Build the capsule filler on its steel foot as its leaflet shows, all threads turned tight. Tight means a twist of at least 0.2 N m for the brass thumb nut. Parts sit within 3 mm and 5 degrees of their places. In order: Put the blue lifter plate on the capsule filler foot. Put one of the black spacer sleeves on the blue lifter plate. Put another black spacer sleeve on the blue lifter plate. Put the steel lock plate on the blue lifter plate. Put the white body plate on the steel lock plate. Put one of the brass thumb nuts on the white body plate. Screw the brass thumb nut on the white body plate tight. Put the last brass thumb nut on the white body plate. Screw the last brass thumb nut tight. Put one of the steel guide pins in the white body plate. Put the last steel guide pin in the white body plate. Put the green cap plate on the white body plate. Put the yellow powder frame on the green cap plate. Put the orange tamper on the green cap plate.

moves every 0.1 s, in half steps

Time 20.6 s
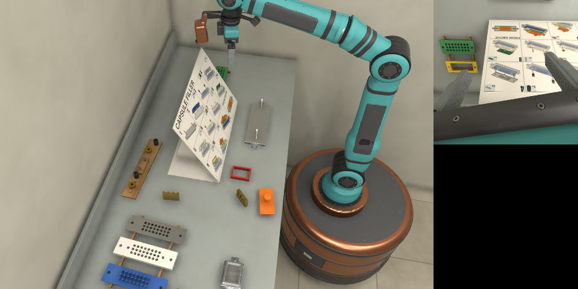C551 R512724535500600500506500400110

R502498498
R502498498 E494510
E481535
E465564
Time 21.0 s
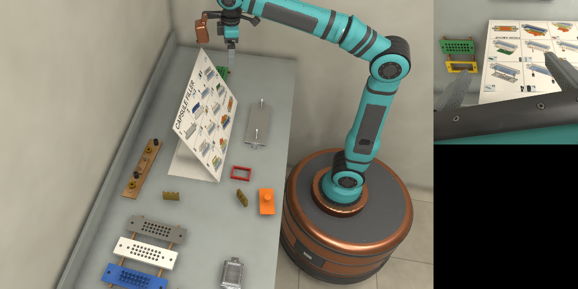C551 R512724535500600500506500400110

E454584
E455581
E468557
hold
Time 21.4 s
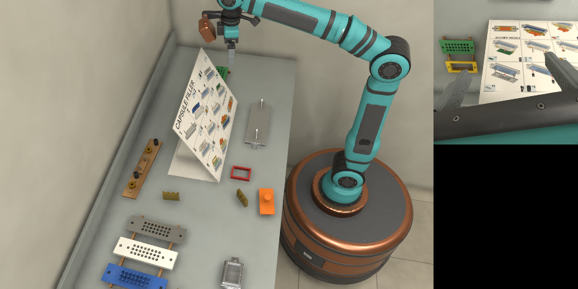C551 R512724535500600500506500400110

hold
hold
hold
hold
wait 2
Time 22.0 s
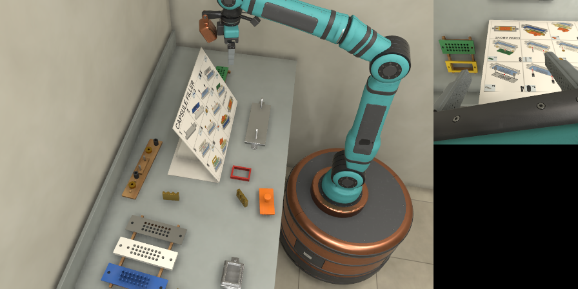C551 R512724535500600500506500400110

B501503500
B502509500
B504517500
B506524500
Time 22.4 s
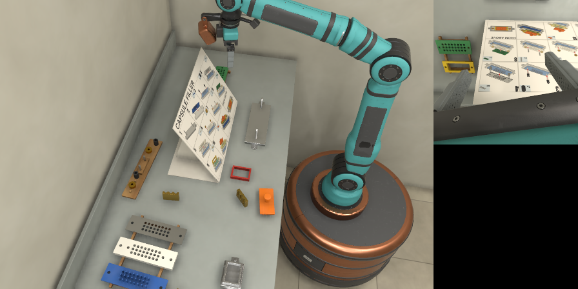C551 R512724532500600500506500400110

B508531500
B510537500
B511543500
B513548500
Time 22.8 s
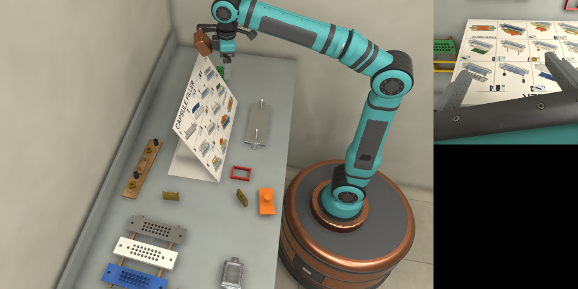C551 R508724514500600500506500400110

B514554500
B515559500
B516563500
B517565501
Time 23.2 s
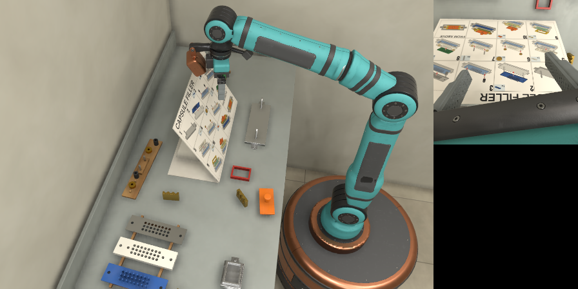C551 R503724488500600500506500400110

B517568501
B518570500
B519572500
B519572500
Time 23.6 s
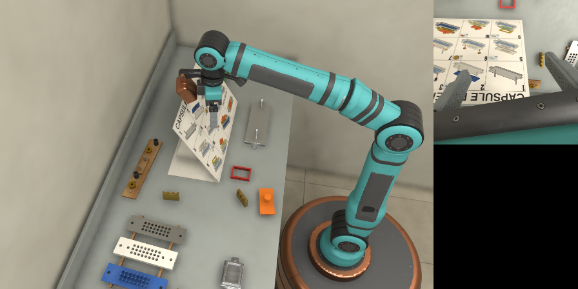C551 R498724461500600500506500400110

B518572500
B518570500
B518568500
B517566500
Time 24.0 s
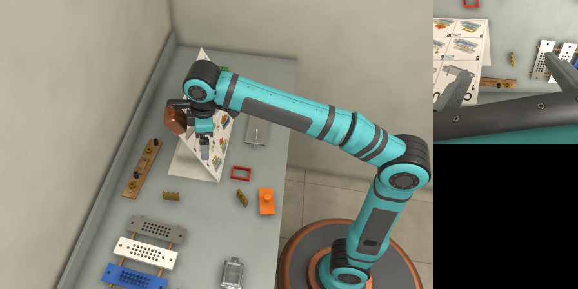C551 R491724427500600500506500400110

B516563500
B515559501
B514555501
B513550500
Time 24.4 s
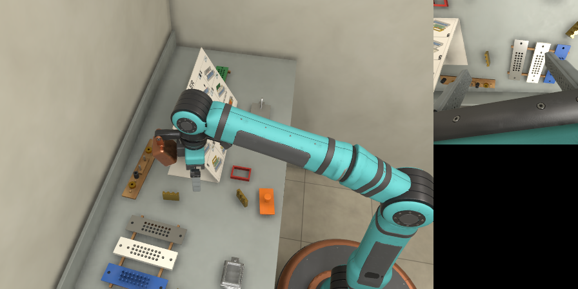C551 R486724402500600500506500400110

B511544500
B510538500
B508531500
B506524500
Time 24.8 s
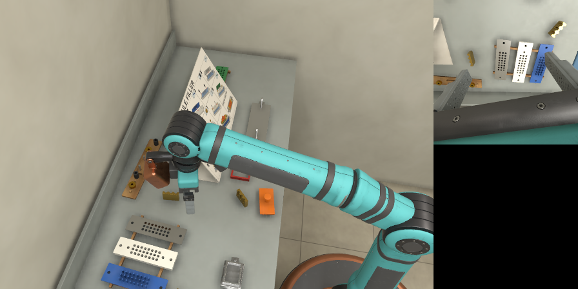C551 R483724386500600500506500400110

B504518500
B503511500
hold
hold
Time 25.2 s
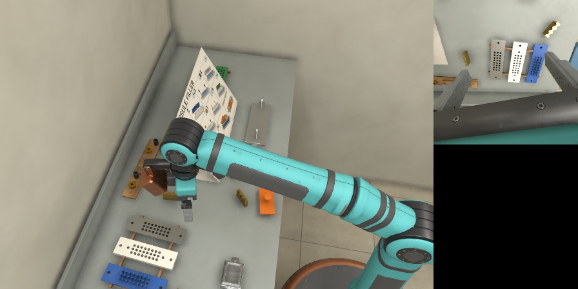C551 R483724383500600500506500400110

hold
hold
hold
R487518487500504504496
R467540476499508508490
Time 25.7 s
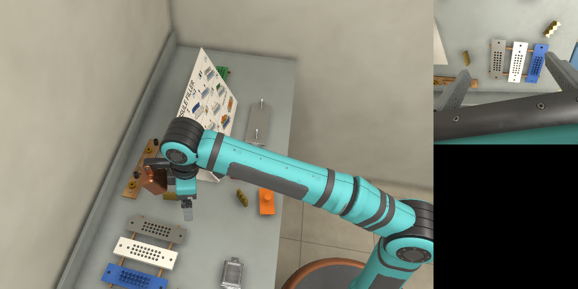C551 R482725383500600500506500400110

R446568463499512512500
R432584455501514516484
R425594450501516518500
R422596448500518520495
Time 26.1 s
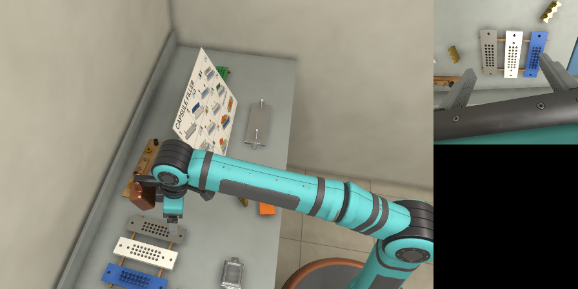C551 R472738376492600501498500400094

R421598447500518522500
R420598447501518522494
R420600448502518522500
R419600448502518520494
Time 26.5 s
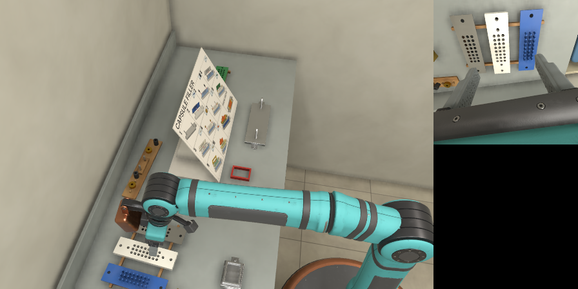C551 R460752369483598502489500401083

R421602449502518520500
R424602451503518520496
R431604455503518520500
R439602461504516518500
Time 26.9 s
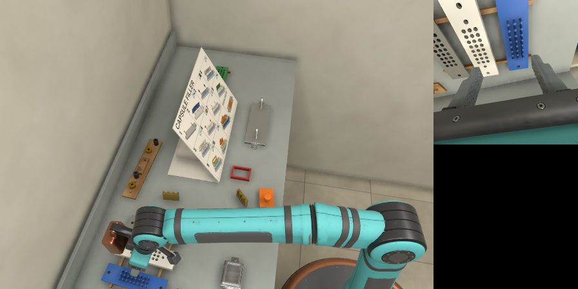C551 R445772359472596507477500403073

R457588473
R473568482
R489540491
R497518497501500502500
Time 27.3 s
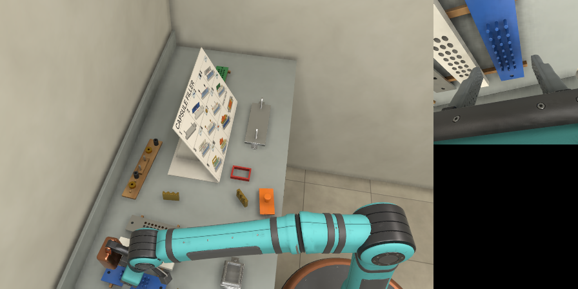C551 R439785356467594509473500404073

hold
hold
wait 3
R502496499
R504494499
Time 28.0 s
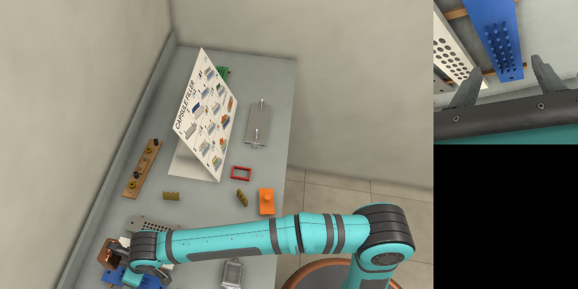C551 R439786356467594509473500404073

hold
hold
hold
hold
R502518501
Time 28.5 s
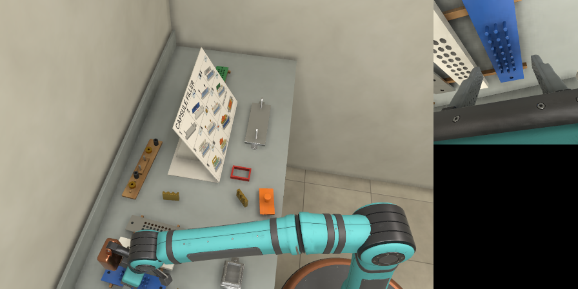C551 R439785355467594509473500404073

R501536502500502500500
R501550502
R501546502
R502532501
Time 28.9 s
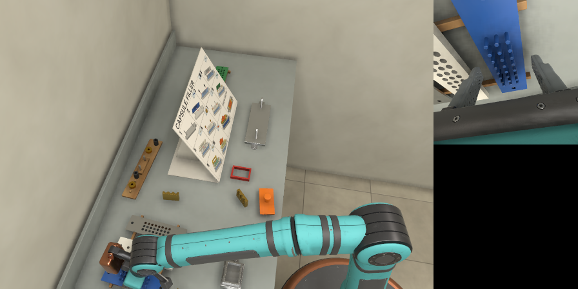C551 R439793356467594510472500404073

hold
hold
R502498499500500500473
hold
